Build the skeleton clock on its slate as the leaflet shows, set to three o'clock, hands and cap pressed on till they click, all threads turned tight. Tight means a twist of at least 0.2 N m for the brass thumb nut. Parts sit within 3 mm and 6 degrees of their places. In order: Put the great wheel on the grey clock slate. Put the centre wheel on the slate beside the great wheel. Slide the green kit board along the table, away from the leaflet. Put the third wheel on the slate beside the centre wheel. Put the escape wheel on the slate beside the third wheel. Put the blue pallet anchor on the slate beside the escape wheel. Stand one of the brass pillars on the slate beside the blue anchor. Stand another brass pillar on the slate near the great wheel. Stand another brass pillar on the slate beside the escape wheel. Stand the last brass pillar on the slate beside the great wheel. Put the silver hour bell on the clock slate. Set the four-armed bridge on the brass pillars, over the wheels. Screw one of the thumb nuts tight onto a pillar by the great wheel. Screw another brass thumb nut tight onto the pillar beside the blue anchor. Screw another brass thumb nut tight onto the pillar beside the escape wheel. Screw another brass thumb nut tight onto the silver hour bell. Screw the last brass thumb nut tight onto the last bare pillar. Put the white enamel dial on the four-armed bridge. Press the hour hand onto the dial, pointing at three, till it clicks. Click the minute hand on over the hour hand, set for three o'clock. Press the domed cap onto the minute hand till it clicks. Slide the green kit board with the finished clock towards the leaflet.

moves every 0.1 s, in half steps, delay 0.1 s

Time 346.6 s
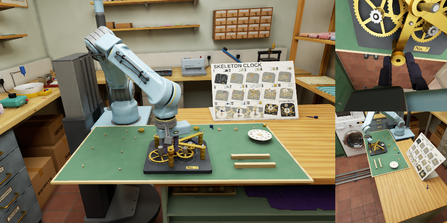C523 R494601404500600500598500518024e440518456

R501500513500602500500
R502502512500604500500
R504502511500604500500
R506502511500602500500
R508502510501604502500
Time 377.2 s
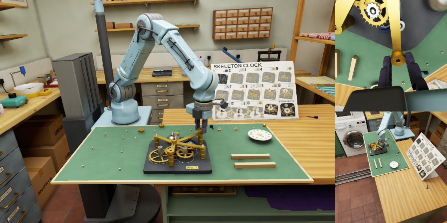C523 R529601437500600500450500587024e483506487

R485504495498618501500
R484504497498620501500
R483504500498618501500
R484504504499618503500
R486504508499618503500e526504529
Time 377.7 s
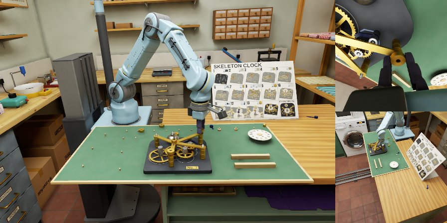C523 R526601437501600500557500582024e489506495

R488504509498604501500
R493504505499558503500
hold
R496504500501502502500
hold
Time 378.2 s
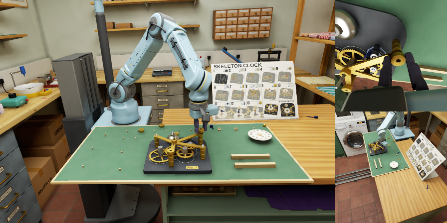C523 R525601439501600500593500536024e494507500

R495504498501498502510
R495504498501492502508
R497504497500478500500e507504502
R502500495500450500500
R503500492500426500500
R504500488500410500500
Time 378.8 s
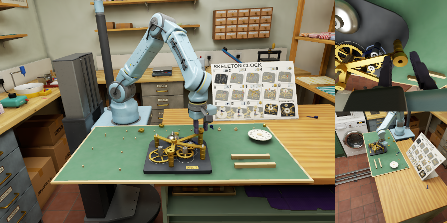C523 R525602438500600500585500553032e494507500

R509500490500396500500
R514500492500386500500
R516500496500382500500
R517500500500382500500
R519500504500382500500
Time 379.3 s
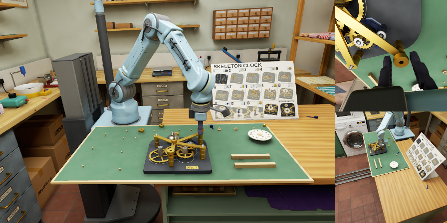C523 R527602436500600499502501600032e488506492

R515500507500384500500e475500473
R512500510500384500500
R509500512500384500500
R508500516501382502500
R505500518501380502500
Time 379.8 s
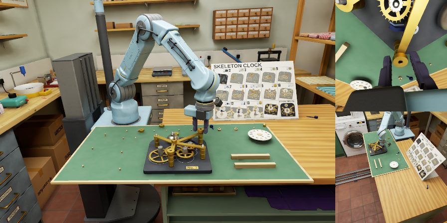C523 R531602438500600499411501545032e482506486

R500500517502380499500
R496500517502382499500e468498478
R493500515500382500500e466498479
R490500512500382500500
R486500509500386500500
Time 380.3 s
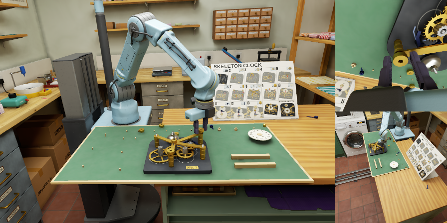C523 R531602442500600500421500439032e475506481

R486500508500388500500
R485500506500386500500
R485500501500390500500
R484500497502390499500e464508473
R485500493502392499500e465510470
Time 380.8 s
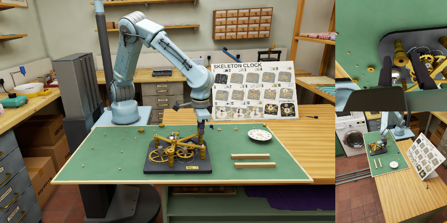C523 R527602444500600499517499401032e467506476

R488500490500394500500e469510473
R492500490499398498500e473512474
R493500488500396500500e475516473
R494500485500396500500
R499500485500398500500e471528462
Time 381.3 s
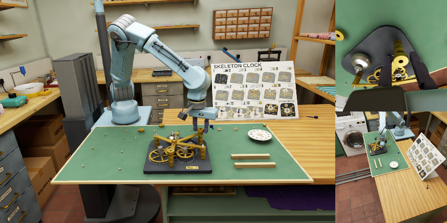C523 R524602441500600499592500461032e459509468

R501500487500394500500e456550440
R503500486500394500500e450570425
R508500488500396500500e456582425
R512498491500402500488e470582437
R509500495500430500500e485556461
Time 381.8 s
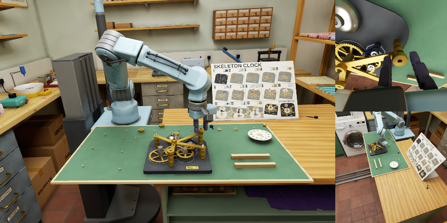C523 R524602438500600499583500555032e448524452

R506500498500468500500e497522486
R502500499500490500500
hold
R500500500500500500491
hold
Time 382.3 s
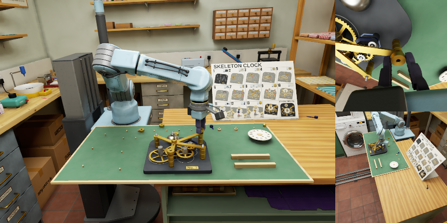C523 R525602437500600500560500580025e446531447

hold
hold
R497500503500540500500e504484509
R494502507500580500500e513452534
R493502509501596502500e528426558
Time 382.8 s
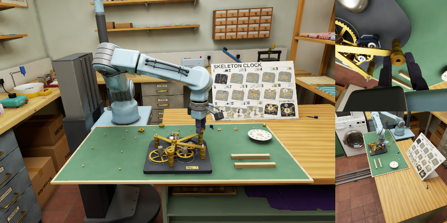C523 R525602437500600499569500572024e446530448

R493504511501606502500e545416575
R494504513501608502500e555420582
R497502514501608502500e549442567
R499502513501606502500
R502502512501604502500
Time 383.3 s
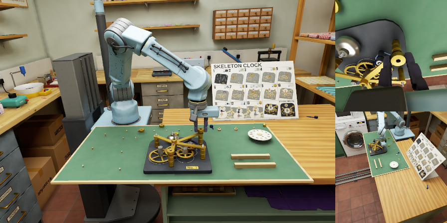C523 R524602440501600500599499483024e457511466

R504502511501602502500
R506504511501606502500
R508504510501608502500
R509504507501608502500e527494522
R510504505501608502500e526496518
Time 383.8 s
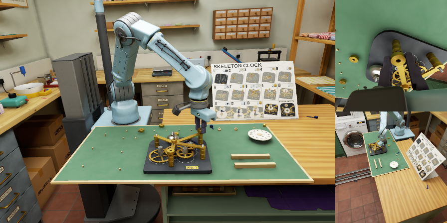C523 R526602442501600499540499408024e465506474

R511504502500608500500
R513504499500610500500
R512504498503612501500
R511504494502614499500
R510504492500612500500
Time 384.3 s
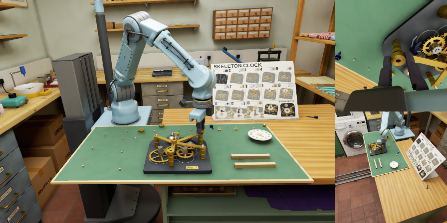C523 R529602442500600499441499420024e472505480

R507504489500616500500e526506513
R504504488502618499500
R501504487500620500500
R499504485500618500500
R495504487500616500500
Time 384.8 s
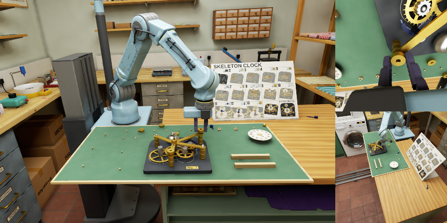C523 R531602439500600499401500517024e480506485

R492504486500620500500
R489504489500618500500e521502516
R488504490500618500500e519502516
R485504493498616501500e523502521
R483504496499618503500e524502523
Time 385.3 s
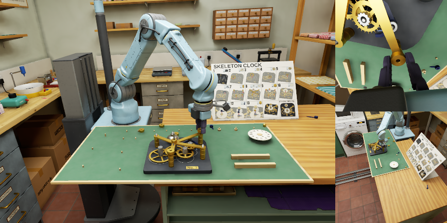C523 R529602437500600500472500596024e486506490

R483504500499620503500
R484504502498618501500
R485506506498618501500
R488504507499604503500
R493504503501560502500
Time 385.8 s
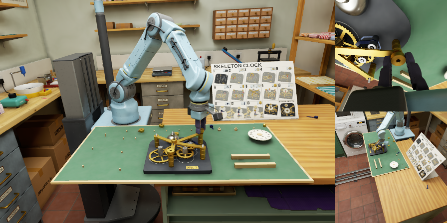C523 R526602438501600500574500567024e493507498

hold
hold
R495504498501494502510
R496504495501482502507
R499504492501442502500
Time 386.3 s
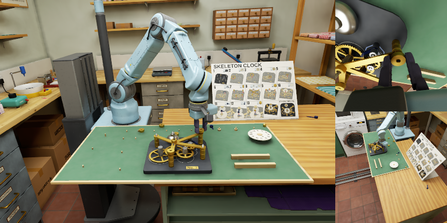C523 R525602438501600500588499547025e495507500

R505502490500402500500e473496468
R508500488500386500500e468496465
R514500491500384500500e473498468
R518500497500384500500e476500471
R517500500500384500500
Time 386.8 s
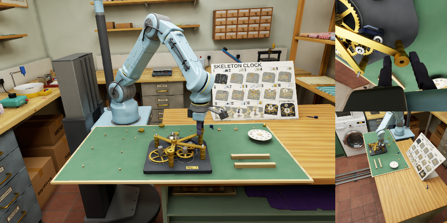C523 R526602436500600499524501597031e489507493

R516500503502386499500
R515500507502386499500
R512500510500384500500
R509500514500386500500
R508500516500386500500
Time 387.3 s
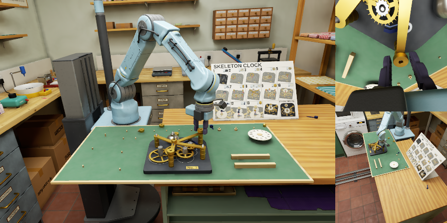C523 R531602437500600500424500565031e483507487

R504500516500384500500e473496478
R500500517500384500500
R497502516500384500500
R495500515500386500500
R490500514500384500500
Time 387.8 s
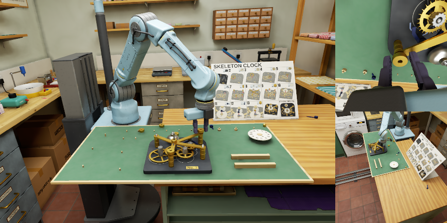C523 R531602441500600499407500463031e477506482

R487500511500384500500
R486500508500386500500e466502477
R484500504500386500500e463504476
R483500500500390500500e466504477
R485500499500392500500
